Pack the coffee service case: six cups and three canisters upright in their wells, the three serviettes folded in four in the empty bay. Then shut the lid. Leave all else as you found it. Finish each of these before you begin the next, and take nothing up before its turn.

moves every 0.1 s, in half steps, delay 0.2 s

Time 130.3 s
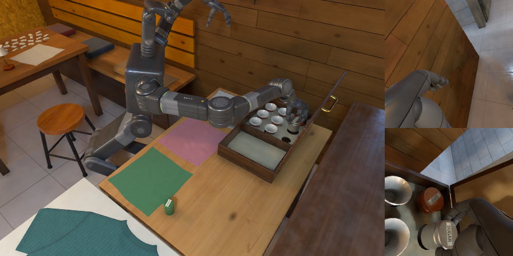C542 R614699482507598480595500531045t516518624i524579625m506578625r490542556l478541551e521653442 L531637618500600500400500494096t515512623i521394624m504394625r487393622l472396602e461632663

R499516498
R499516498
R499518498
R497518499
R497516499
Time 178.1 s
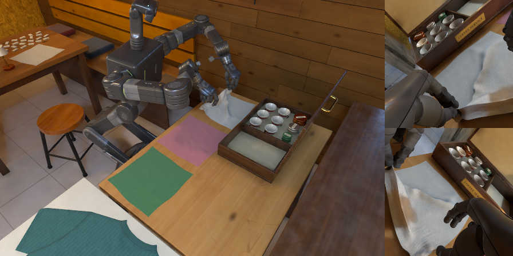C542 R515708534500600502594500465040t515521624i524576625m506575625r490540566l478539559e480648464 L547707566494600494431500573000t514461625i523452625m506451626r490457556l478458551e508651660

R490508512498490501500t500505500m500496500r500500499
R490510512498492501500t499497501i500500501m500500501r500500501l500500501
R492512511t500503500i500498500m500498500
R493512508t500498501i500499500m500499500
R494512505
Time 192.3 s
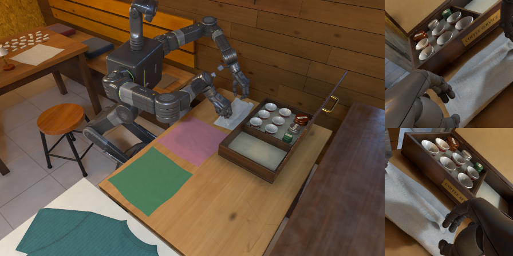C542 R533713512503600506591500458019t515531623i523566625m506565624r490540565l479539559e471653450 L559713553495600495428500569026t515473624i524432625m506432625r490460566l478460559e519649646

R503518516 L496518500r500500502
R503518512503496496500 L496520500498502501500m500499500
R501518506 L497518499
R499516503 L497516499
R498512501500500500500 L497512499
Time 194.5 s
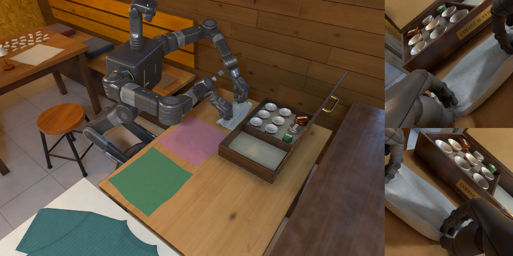C542 R536720517505599509593499462002t516538625i524554626m506555625r490540566l479539560e473658452 L559720552494600493429501571004t515465625i524448625m507444625r490460566l479460559e520653645

Rt500510497i499494498m500497499l500500499 Lm500506500
Rt501522492i496489496m499492496r500500497l500500498 L498506501m500506500
Rt503532486i494485494m499487493l501500497 Lt501492498i499503499m499502499
Rt503534484i494484492m499486492r500500497 Lt502480494i497508497m499506496r500499498l500500499
Rr500500497l501501497 Lt503470489i495512495m498510493r500500497l500500497
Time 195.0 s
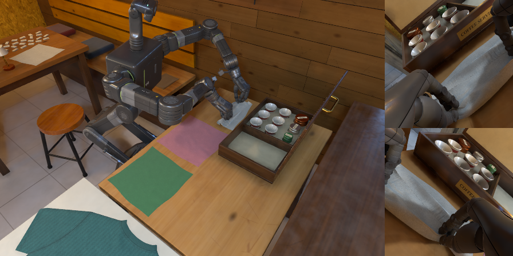C542 R537720517505599509593499462000t515539626i524550626m506554625r490540565l478539558e473658453 L560720552494600492429501571001t515467625i524452625m507450626r490460566l479460559e520653645

Ri495484493r500500497 Lt504467486i495514493m498513492r500500497
Ri494484493r500500497l500500498 Li495514493r500500497l501500498
Rr500500497l500500498 Lr500500497l501499498
Ri493487494m497486493l500500498 Lt504469486r500500497l501499498
Ri494486494r500501497l500501498 Lt504468486r500500497l500500498
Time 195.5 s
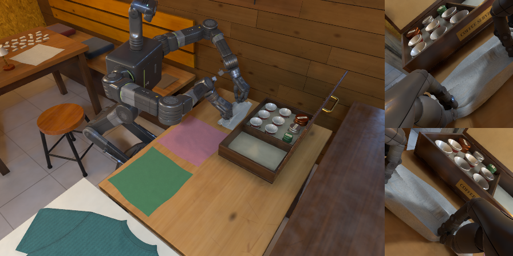C542 R536720517505599509593499462000t516540626i526548625m508554625r490540561l479540555e473658453 L560720552494600493429501571000t514464625i523451625m508450625r490460563l479460556e520653645

Ri495485493l500501498 Li494513494r500499497l500500498
Ll500500498
Rr500501499l500501499 Lr500499498l500499498
Li495515493r500499498
Rr499501499 Ll500499499
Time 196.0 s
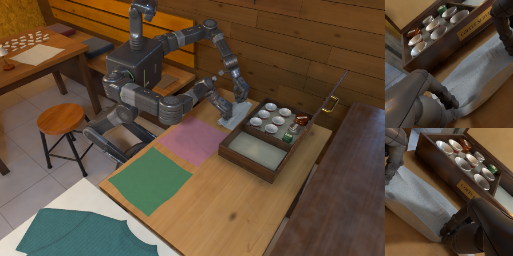C542 R536720517505599510593499462000t512540625i522550626m501552625r490541557l478542551e473658453 L560720552494600492429501571000t515464625i523452625m509449625r490459558l479459552e520653645

Rr499502499 Lr499499499l500499499
Lr499499499
R497502495 L499502503
R499492494 L499494503r500499499
R499480494 L501482502
R499466494 L502464499
R499454494 L502452499
R501448493 L502446499
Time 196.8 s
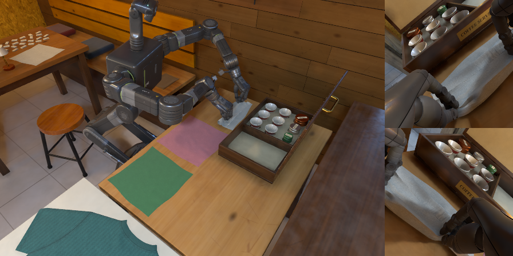C542 R537718517504599509593499462000t512540625i522551626m501552625r490543556l478542551e473656452 L560718552493600493429500571000t515464625i524452625m509450625r490457556l478458551e520652645

R501448493 L504448498e498474496
R503448492 L505448497
R505446491 L506446495
R503448492 L505448496
R503448492 L505446497
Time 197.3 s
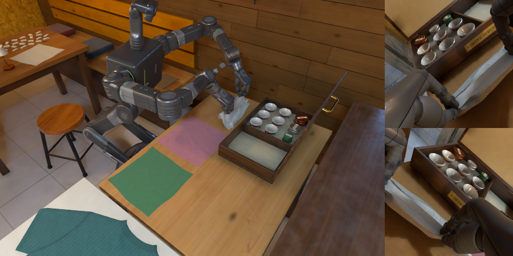C542 R538706516505599509593499462000t512540625i522551626m501552625r490543556l478542551e472650452 L561706551494600493429501571000t515464625i524452625m509450625r490457556l478458551e519647645

R503448492 L505448497
R503448492 L505448496
R503450492 L505450496
R503452492 L505452497
R501460493 L505456497
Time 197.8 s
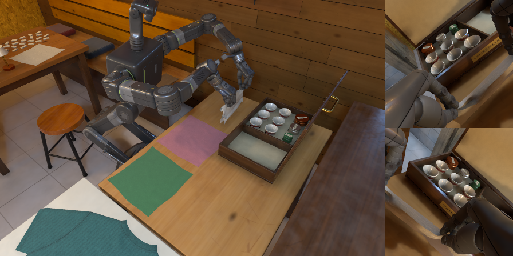C542 R539694515505599509593499462000t512540625i522551626m501552625r490543556l478542551e471643452 L562694549494600493429501571000t515464625i524453625m508450625r490457556l478458551e519643643

R501464493 L504462498
R501472493 L504472498e497484493
R500480496 L502480499
R498488496 L500488500
hold
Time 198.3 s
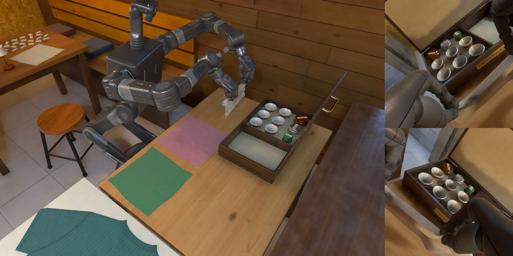C542 R541686514505599509593499462000t512540625i522551626m501552625r490543556l478542551e470640452 L564686549493600493429501571000t515464625i524452625m508450625r490457556l478458551e519640642

hold
hold
L498496501
hold
hold
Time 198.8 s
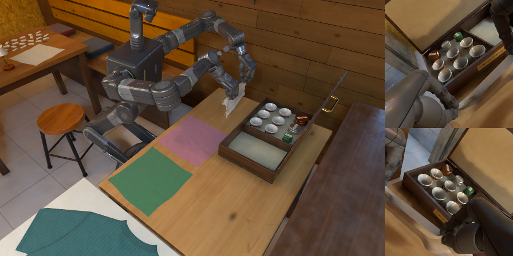C542 R541685514504599509593499462000t512540625i522551626m501552625r490543556l478542551e470640452 L564685549494600493429501571000t515464625i524453625m508450625r490457556l478458551e519639642

hold
hold
hold
hold
hold
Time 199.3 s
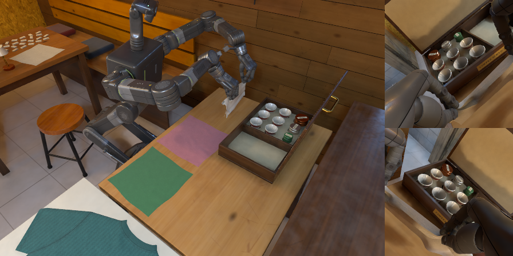C542 R541685514504599509593499462000t512540625i522551626m501552625r490543556l478542551e470640452 L564685549494600493429501571000t515464625i524453625m508450625r490457556l478458551e519639642

hold
hold
hold
hold
R495508498 L496506502
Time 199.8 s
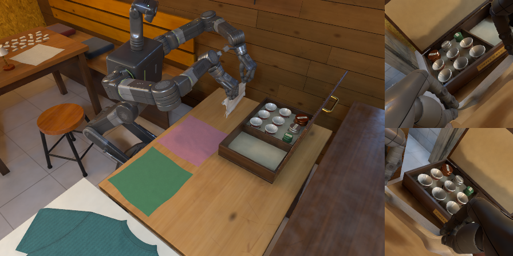C542 R541685514504599509593499462000t512540625i522551626m501552625r490543556l478542551e470640452 L564685549494600493429501571000t515464625i524453625m508450625r490457556l478458551e519639642

R491520500 L494518505
R487532502 L490530507
R487536504 L488534508
R485538505 L486534509
R481538507 L484534512
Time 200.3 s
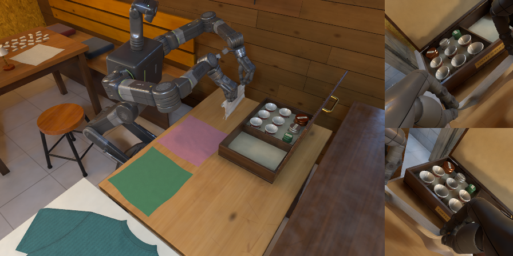C542 R539689514504599509593499462000t512540625i522551626m501552625r490543556l478542551e471642452 L563690549493600493429500571000t515463625i524453625m508450625r490457556l478458551e519641643

R478536509499500498500 L480534514499500498500
R475532512496500497500 L475532517498500496500
R471528514496500495500 L474528519497500495500
R469528515496500495500 L472526520497500495500
R468528516497500495500 L470526521497500495500
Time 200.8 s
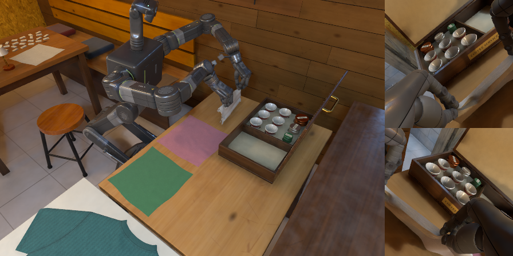C542 R535699518506599508593497462000t512540625i522551626m501552625r490543556l478542551e472646452 L558699553496600492429503571000t515463625i524452625m508450625r490457556l478458551e517646649

R468526516495500494500 L469524519497500493500
R468526516495500494500 L469524519495500494500
R468524516495500494500 L468524522495500494500e477516531
R466526517494500492500 L469526524496500491500t504469486e476516529
R467526518494500492500 L470524521496500491500e476518529
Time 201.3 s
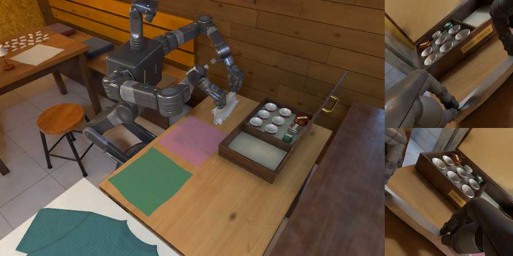C542 R528705522511599505592491463000t512540625i522551626m501552625r490543556l478542551e473649454 L551705557500599488430508571000t515463625i524453625m508450625r490457556l478458551e513649655

R467526518494500492500e515506522 L470524521496500491500e475520530
R466526517494500492500 L470524521494498492500e473518531
R468524516494500492500 L470524521494500492500e472520529
R468526516494500492500 L470524521496500491500
R469524515494502492500 L471522518496500491500
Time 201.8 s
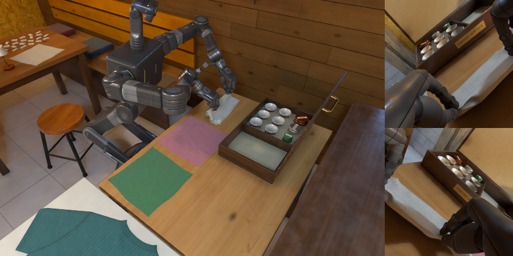C542 R520713527519598500591482464000t513540625i522551626m501551625r490543556l478542551e478652460 L543713562508598483431518570000t515463625i524453625m508450625r490457556l478458551e506655663

R471522514495500494500 L475520517497500493500
R477516511496500495500 L480516514497500495500
R483512506498500496500 L486510511497500495500
R487506502 L492504506
R493502499499500498500
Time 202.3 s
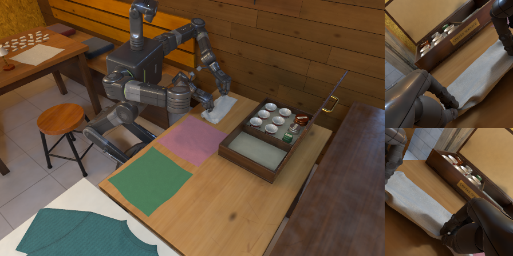C542 R515718531524597496590476464000t513540625i522551626m501551625r490543556l478542551e481655465 L538718566513597479432524569000t515463625i524453625m508449625r490457556l478458551e500659668

L498498501
hold
hold
hold
R501498493t505528487i498486494m504490494r500500501 L504498498t503473488i496510495m497510494r500500501
R505498491t504510495i501502500m504501498r500499502l500499501 L507498497t502489495i500497500m498499498r500501504l501502502
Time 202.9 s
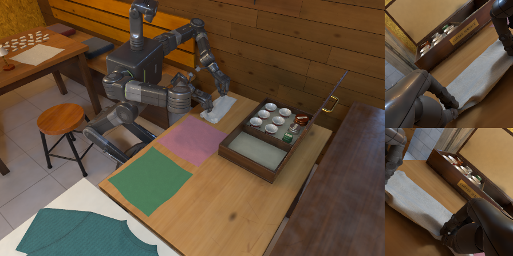C542 R515718531525597496590475464000t513540625i522550626m501551625r490543556l478542551e481656466 L537718566514597479432525569000t515463625i523453625m508449625r490457556l478458551e500659669

R506500490t501489499i501515500m503514500r500499505l501499504 L509498496t501508499i502483501m499485500r500502508l501501505
R505500491t500482500i500522501m501519501r500498505l501498505 L507498497t500516500i502478501m500482501r500501505l501502505
R502500495t499479500i499518499m501517501r500499504 L503500496t499519501i500482500m499482501l500501503
R499500498t500489500i499509499m500508501 Lt500510501i500490500m499491501r500500502l500500502
R496500502r500500502l500500502 Lm499497500l500500502
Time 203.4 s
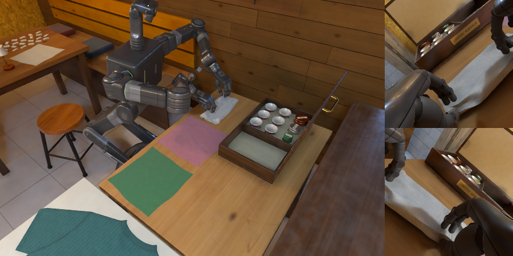C542 R516719529525597496590475464029t515525625i525570626m506570625r490541562l479540556e481655464 L539718565514597479432525569029t515475624i524432626m508431625r490459562l479460556e501659667

R495498503r500500502 L496496500i500499500r500500502
R493494503m500499500r500500502l500500502 L493494503r500500502l500500502
R492490502r500500502 L493490503
R494484501 L495484503r500501501l500500501
R496476500r500499501l501500501 L496476500
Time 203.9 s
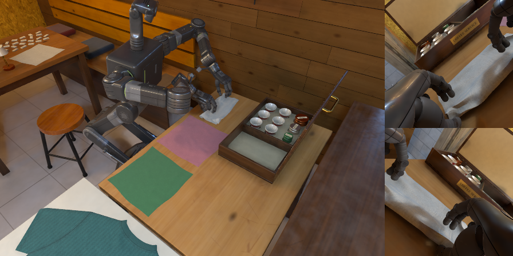C542 R515718530525597496590475464035t515522624i524572625m506572626r490541565l478540559e481655465 L539718566514597479432525569035t515479625i524428626m507428625r490459565l478460559e501659668

R498464501r500499501 L496464497l501501501
R498454501l500499501 L496454497
R499444498 L497444499
R497440499 L497440499
R497446499 L497446499
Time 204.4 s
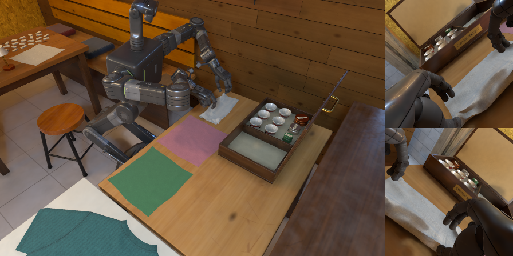C542 R515709530525597496590475464035t515522624i524572625m506571626r490540566l478539560e480650464 L538709566514597479432525569035t515478625i524428626m507428625r490460566l479461560e499657669

R497458499l501500500 L499456498
R499474498 L499474498
hold
L497498499
hold
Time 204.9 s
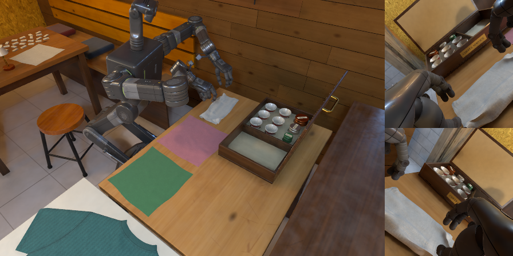C542 R515700530525597496590475464035t515522624i524572625m506571626r490540566l479539560e479645463 L539700566514597479432525569035t515478625i524428626m507428625r490460566l479461560e498655670

hold
Re499484507
Re494450516
Re489422523
Re484410535
Re481410538
R497498499e478412546
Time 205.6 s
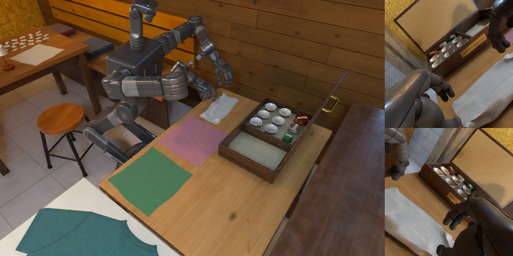C542 R515701530525597496590475464035t515522624i524572625m506571626r490540566l479539560e477632468 L539700566514597479432525569035t515478625i524428626m507428625r490460566l479461560e498655670

Re474416552
R497496499e471418559
Re468424562
Re465428570
R497498499t500495500i500505500m500506500e472448556
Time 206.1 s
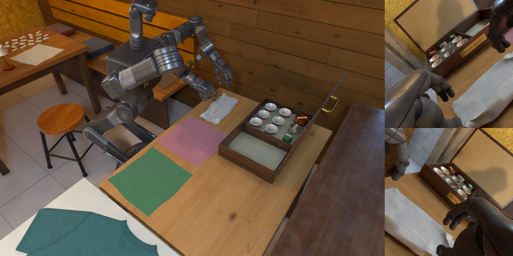C542 R515701530525597496590475464035t515522624i524572625m506571626r490540566l479539560e470611481 L539700566514597479432525569035t515478625i524428626m507428625r490460566l479461560e498655670

R500498500499496503500e487480520 L498496501
R503498501499490503500e498502487 L499496503
R506498499499484503500 L501494502503502501500
R507500501499480503500 L502494504
R508498503497474504500 L501492506503504501500
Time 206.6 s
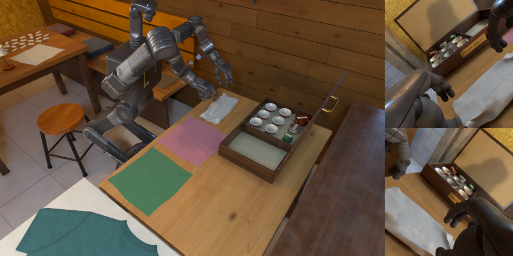C542 R516700531524597496592476468045t515517624i524577625m506577626r490540566l479539560e466605485 L539700566514597479432524569035t515478625i524428626m507428625r490460566l479461560e498655670

R511498504495470504500 L500492509503504501500
R511498504496468506500 L500490509503504501500
R512500503496466506500 L502490508505504502500
R514500502498464505500 L502490508505506502500
R514500502498464505500 L502490508
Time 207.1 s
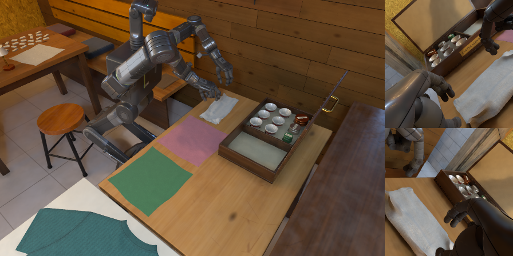C542 R518701532521598498597479489045t515517624i524577625m506577626r490540566l479539560e465605480 L539699568512597481434522572035t515478625i524428626m507428625r490460566l479461560e497655671

R513498505498464505500e491498482 L503490510503504501500
R513498505496464506500 L503490510503504501500
R513498505496464506500 L503490510505506502500
R513500505496464506500 L503492510505506502500
R513500505498464505500 L502492508
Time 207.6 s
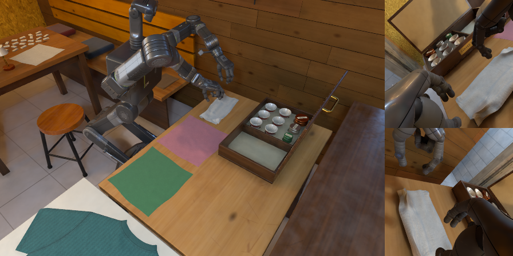C542 R522701533514599501596486524045t515517624i524577625m506577626r490540566l479539560e463605473 L540697571510598484437519575035t515478625i524428626m507428625r490460566l479461560e496654672

R513500505498464505500 L501490511503504501500
R511500504496464506500 L502488513505506502500
R511500504496464506500 L503488512505506502500
R512500505496464506500 L503490510505506502500
R512500505498464505500e504486563 L503490510504506503500
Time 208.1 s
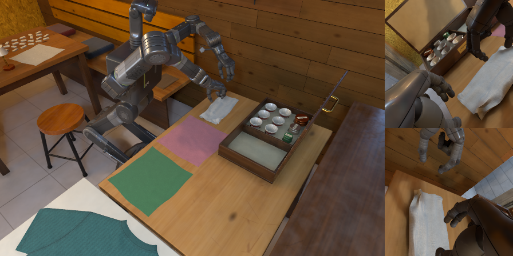C542 R526702534509600502586491551045t515517624i524577625m506577626r490540566l479539560e462603477 L541695574508599487440515579035t515478625i524428626m507428625r490460566l479461560e495654672

R509500505498466505500e510502535 L503490510503506501500
R505504502496468506500e517514507 L502492508504504500500
R504504500496468506500 L501492506504504500500
R505506502498472505500e519520498 L501488511504506503500
R510510506499480503500 L505484520505508502500
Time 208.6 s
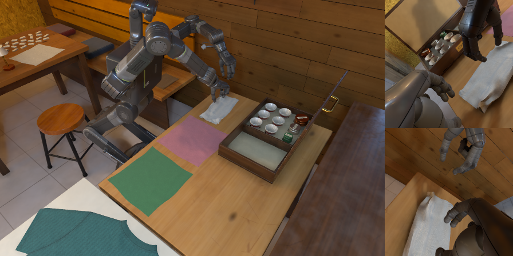C542 R529703536503600501567497574045t515517624i524577625m506577626r490540566l479539560e464601489 L542693577506599490444511582035t515478625i524428626m507428625r490460566l479461560e494654672

R512516510499488503500e523528498 L509480527506510504500
R513522509e525530497 L510476531509512505500
R511528508e525532492 L509476533509514505500
R507526505e521528492 L507478528508514503500
R502522504 L505482524506510504500
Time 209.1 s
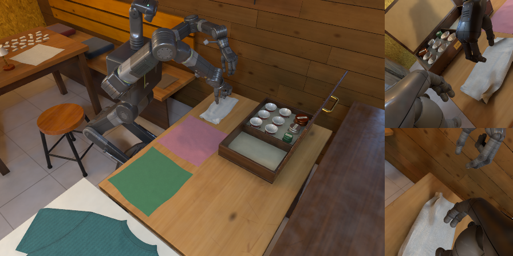C542 R532707537499600500554501584045t515517624i524577625m506577626r490540566l479539560e470609488 L545689583502600496451505587035t515478625i524428626m507428625r490460566l479461560e494653673

R501516502 L503486516504508503500
R499510503 L503490510
L500494504503502501500
hold
hold
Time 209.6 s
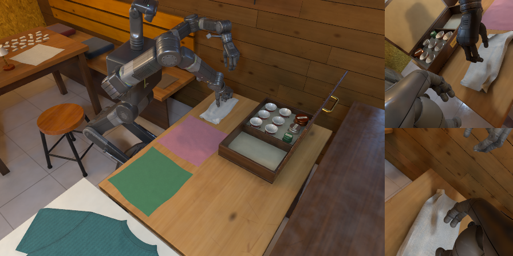C542 R533712538499600500554501584045t515517624i524577625m506577626r490540566l479539560e473612487 L546686588500600499457501591035t515478625i524428626m507428625r490460566l479461560e494653673

hold
R497504499
R497512499e508514489
R497518499
R496520497
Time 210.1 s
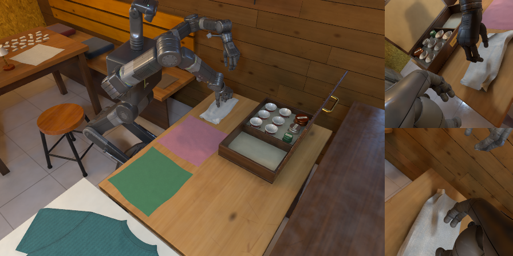C542 R533714539500600500554501584045t515517624i524577625m506577626r490540566l479539560e473613486 L546686588500600500458500591035t515478625i524428626m507428625r490460566l479461560e494653672

R497522499
R497520499501498497500
R497516499
R497512499
R497508499
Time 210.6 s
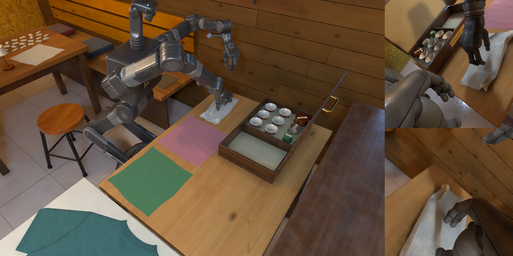C542 R533719538500600500554500584045t515517624i524577625m506577626r490540566l479539560e475617484 L546686588499600500458500591035t515478625i524428626m507428625r490460566l479461560e494653672

R497506499
R497504499
L497498499
R497502499
hold
hold
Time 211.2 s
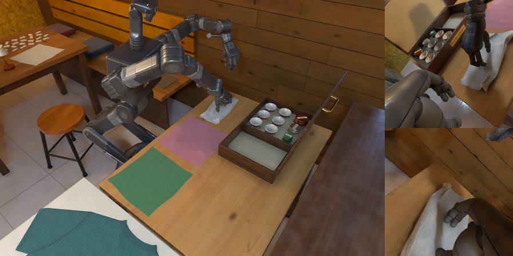C542 R533720538501600500554499584045t515516624i524577625m506577625r490540566l479539560e476619483 L546686588500600500457500591035t515478625i524428626m507428625r490460566l479461560e494653672

R497504499t500506500i500495500m500495500
hold
Rm500495500
Rt500505500i500496500m500495500
R498504501i500496500m500495500
Rt500504500i500496500m500495500
Rt500505500i500496500m500495500
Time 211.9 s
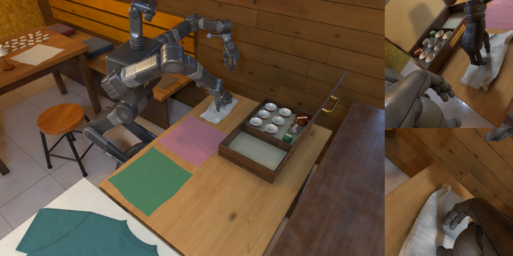C542 R533720538501600500554500584036t515520624i524571625m506571625r490540566l479539560e476619484 L546686588500600500458500591035t515478625i524428626m507428625r490460566l479461560e494653672

Ri500496500m500495500
Rt500506500i500496500m500495500
R496504502t500506500i500496500m500495500
Rt500506500i500496500m500495500
Rt500507500i500495500m500495500
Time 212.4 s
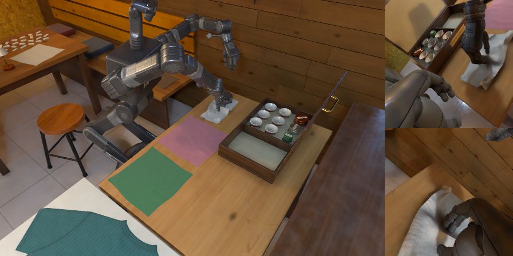C542 R533720539501600500554500584026t515523625i524565625m506563625r490540566l479539560e476619484 L546686588500600500458500591035t515478625i524428626m507428625r490460566l479461560e494653672

R498506501t501507500i500495500m500495500
Rt501507500i500495500m500495500
Ri500495500m500495500
Rt500502499i500495500m500494500
Ri499494500m500494499
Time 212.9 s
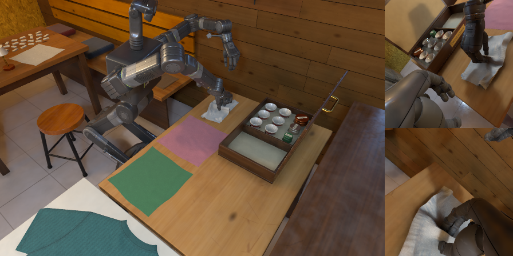C542 R533720539501600500554500584013t515529625i524558625m506556626r490540566l479539560e476619484 L546686588500600500458500591035t515478625i524428626m507428625r490460566l479461560e494653672

Ri499494500m500494499
Ri500494499
Rt501507499i499497499m500498499
Rt502518495i498493497m499494496r500501498l500500498
Rt503528490i497489495m499489493r500500497
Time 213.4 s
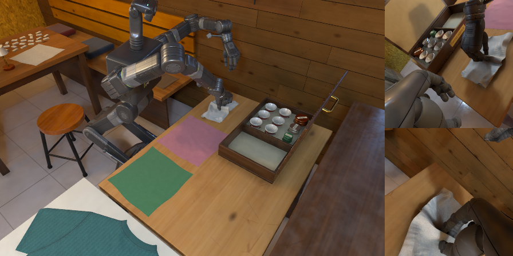C542 R533720539501600500554499584004t514530624i524549625m506548625r490540566l479539560e477619484 L546686588499600500457500591035t515478625i524428626m507428625r490460566l479461560e494653672

R496504500t504529488i496487494m499488493r500500497l501500497
Ri496488494r500500497
Ri495489495r500500497l501501497
Rm500487493r500500497
Rt504528488r500500497l500500498
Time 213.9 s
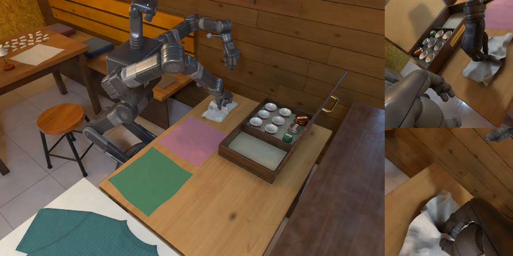C542 R533721539501600500554500584000t515534624i525547625m505548625r490540563l479539557e477619484 L546686588499600500458500591035t515478625i524428626m507428625r490460566l479461560e494653672

Ri495488494r500501497l500500498
Rt504529488i495487494m499486492l500500498
R496498500r500501498l500501498
R496486500501500502500r500501498
R496470500t503530488l500501499
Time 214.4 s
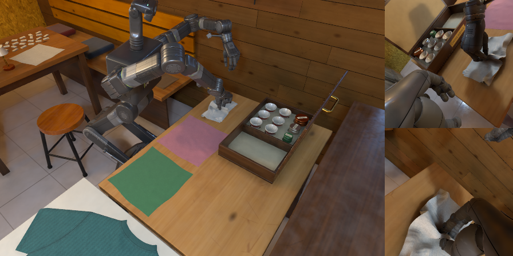C542 R533721539501600500554499584000t515534624i526547625m506548625r490541558l479540553e476619484 L546686588500600500458500591035t515478625i524428626m507428625r490460566l479461560e494653672

R497452499r500501499l500501499
R499442498502502499500r499501499
R498436496505502497500t504529488r499501499l500501499
R496436497512504492500
R496440495519506489500r500501500
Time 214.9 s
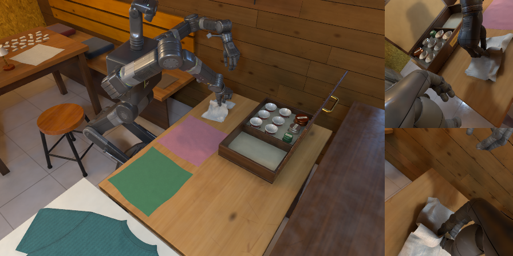C542 R533713539500600501554499584000t514535624i526547625m506548625r490542556l478541551e473613485 L546686588500600500458500591035t515478625i524428626m507428625r490460566l479461560e494653673

R495442494522506485500
R495444494523506484500e474504433
R495446494524508481500t504529488e472512429
R495452489523508484500
R496462487517512489500
